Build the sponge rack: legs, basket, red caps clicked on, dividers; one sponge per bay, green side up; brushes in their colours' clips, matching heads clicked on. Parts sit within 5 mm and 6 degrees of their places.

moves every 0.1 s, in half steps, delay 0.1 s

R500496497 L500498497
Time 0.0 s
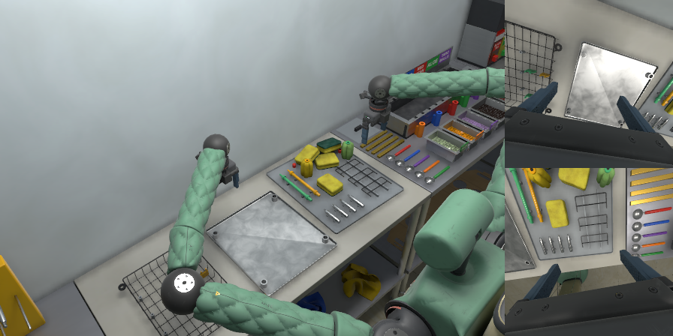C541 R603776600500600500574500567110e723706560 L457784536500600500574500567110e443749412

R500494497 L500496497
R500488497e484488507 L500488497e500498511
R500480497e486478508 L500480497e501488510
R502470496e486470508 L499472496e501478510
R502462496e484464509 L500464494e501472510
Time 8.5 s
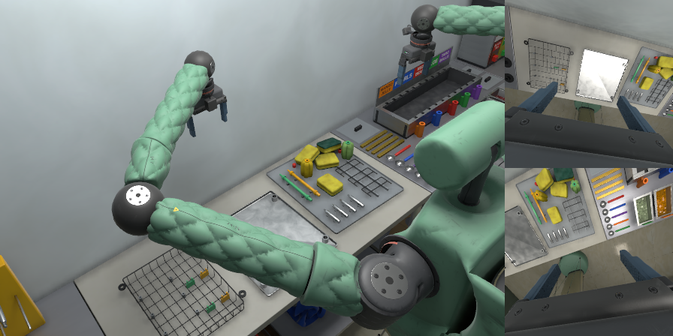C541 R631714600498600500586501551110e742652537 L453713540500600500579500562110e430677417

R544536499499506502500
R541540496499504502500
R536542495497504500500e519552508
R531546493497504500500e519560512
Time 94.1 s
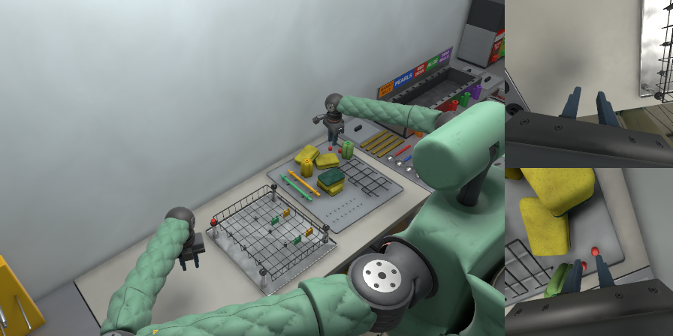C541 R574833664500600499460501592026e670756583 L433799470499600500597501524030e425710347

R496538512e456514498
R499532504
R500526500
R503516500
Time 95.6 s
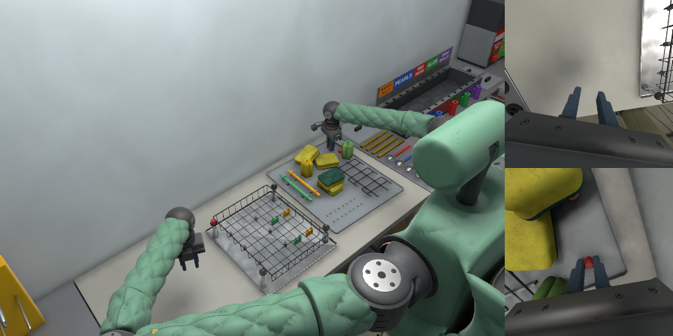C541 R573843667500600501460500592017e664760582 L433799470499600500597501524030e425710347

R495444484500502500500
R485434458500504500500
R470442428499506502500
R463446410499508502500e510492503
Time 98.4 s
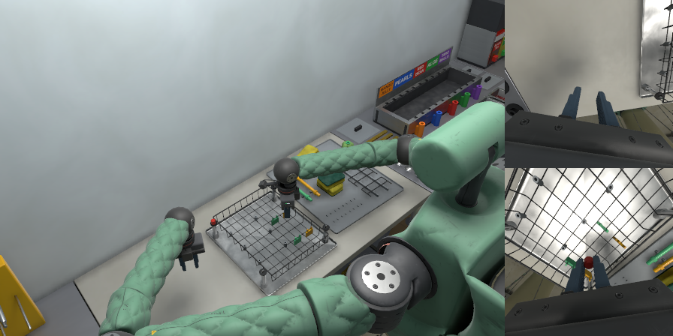C541 R513812531500600501497499600017e632774575 L433799470499600500597501524030e425710347

R459500397499508502500e413504475
R457502393499508502500e409490480
R456500397500508500500e408498471
R458500398500508500500
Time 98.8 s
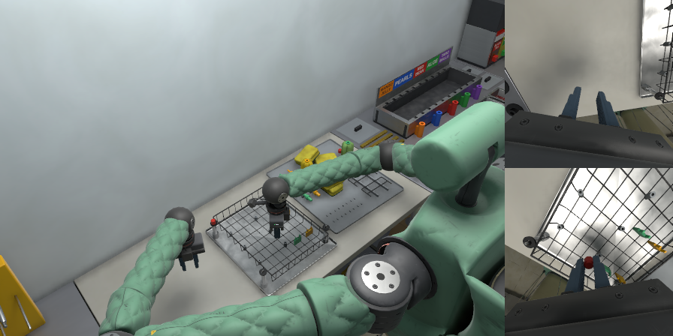C541 R503813509500600501504499600017e615775570 L432799470499600500597501524030e425710348

R459502397500508500500e411502461
R459502397499508502500e407482466
R462504409499506502500e420492460
R476522436499504502500e450514461
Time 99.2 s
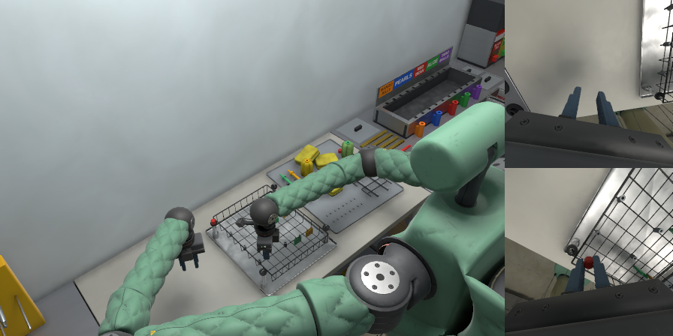C541 R493814487500600501509499600017e596775562 L432799470499600500597501524030e425710348

R491538470
R499528492
R503508500
hold
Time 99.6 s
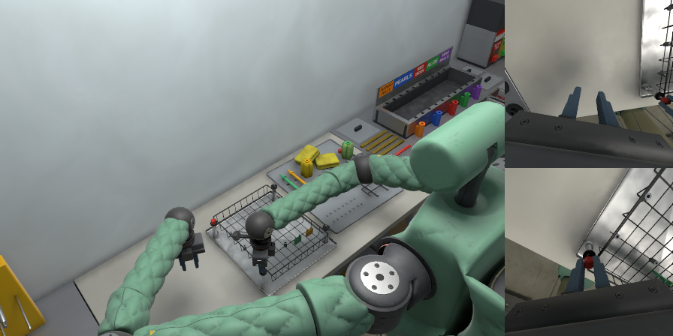C541 R490820481500600500511500599017e590778557 L433799470499600500597501524030e424710348

hold
hold
R501506498
R503514500
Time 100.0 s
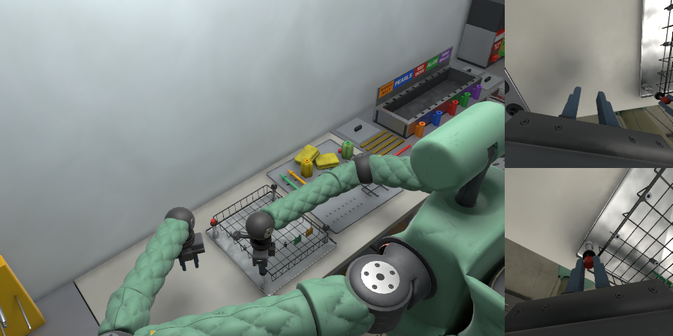C541 R490820481500600500511500599017e590778557 L432799469499600500597501524030e425710348

R503518500
R503518500
R503518500
R503522500
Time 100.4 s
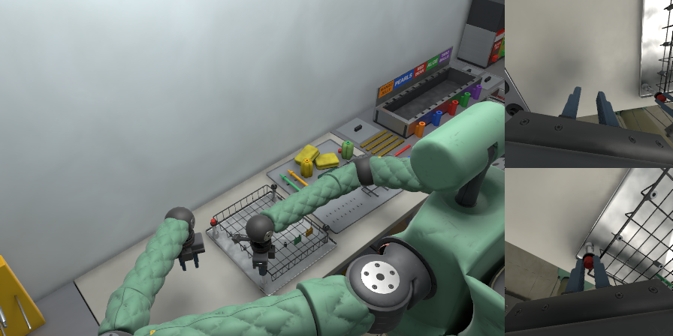C541 R490823481500600500511500599017e591779556 L433799470499600500597501524030e424710348

R503522500
hold
hold
hold
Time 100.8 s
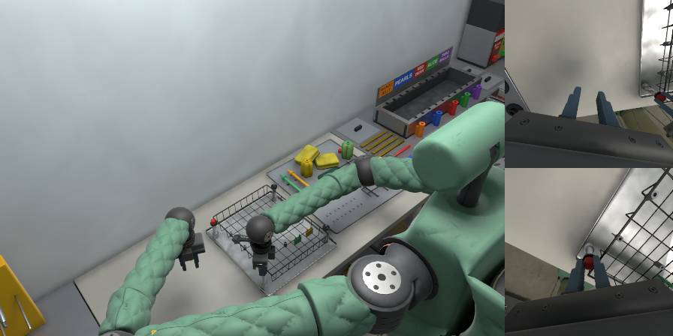C541 R490824481499600500511500599017e591780556 L433799470499600500597501524030e424710348

hold
hold
hold
hold
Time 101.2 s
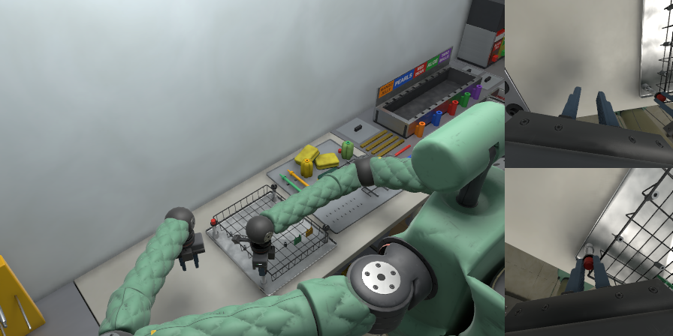C541 R490824481499600500511500599017e591780556 L433799470499600500597501524030e424710348

hold
R503506500
R501496498501502498513
hold
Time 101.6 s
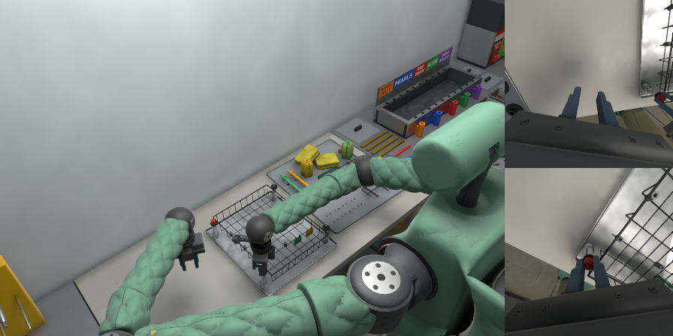C541 R490824481500600500511500599017e591780556 L432799470499600500597501524030e424710348

R504496498500500500500
R504494498
R504490498
R503468500
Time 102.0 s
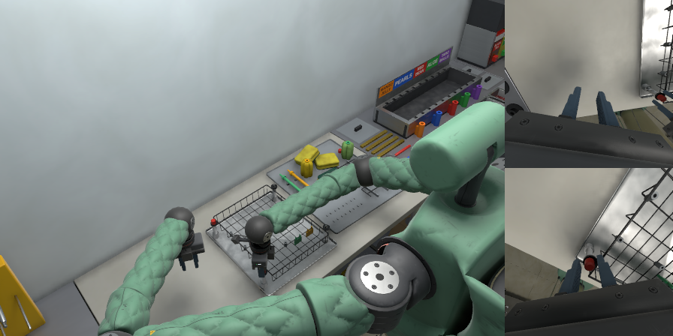C541 R490824480500600501511499599030e590780556 L432799470499600500597501524030e424710348

R505446504500500500496
R516444528500504500500
R530458556500508500500
R542478583500508500500e558480545
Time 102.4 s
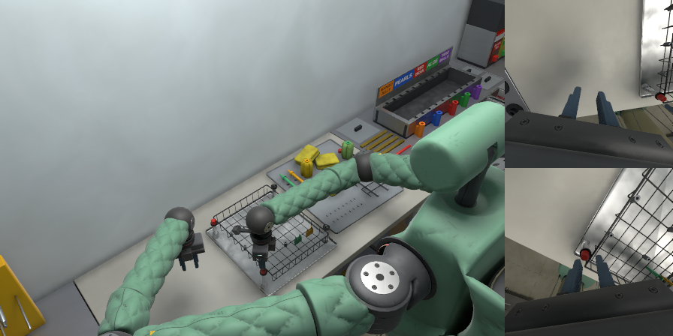C541 R491815483500600501512499599026e591777558 L432799470499600500597501524030e424710348

R547490595500508500500e572482548
R553496602500508500500e580484544
R551498601500510500500e579486539
R549498599500510500500
